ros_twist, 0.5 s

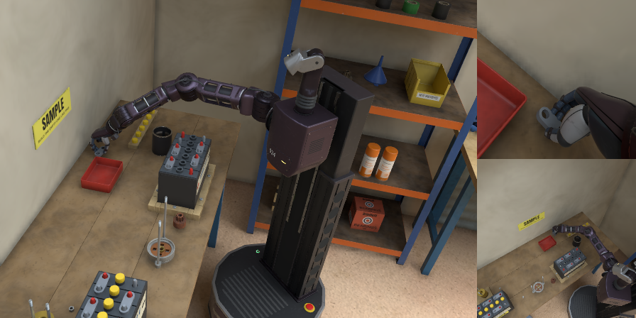R 538 -559 804, 0 0 -100, 68 -74 0, 20, tips 12 23 104, 20 56 105, 5 54 104, -8 33 51, -17 33 46. Base. Camera 1149 957 2011, -53 -60 -59, -80 58 13

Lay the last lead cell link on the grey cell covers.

twist: {linear: {x: 0.026, y: 0.125, z: 0.136}, angular: {x: 0.00, y: 0.00, z: 0.24}}
gripper: {position: 0.005}
thumb: {thumb_x: 0.000, thumb_y: 0.000, thumb_z: 0.000}
index: {index_x: 0.000, index_y: 0.000, index_z: 0.000}
middle: {middle_x: 0.000, middle_y: 0.000, middle_z: 0.000}
ring: {ring_x: 0.000, ring_y: 0.002, ring_z: -0.006}
little: {little_x: -0.001, little_y: 0.002, little_z: -0.003}
cmd_vel: {linear: {x: 0.000, y: 0.000}, angular: {z: 0.000}}
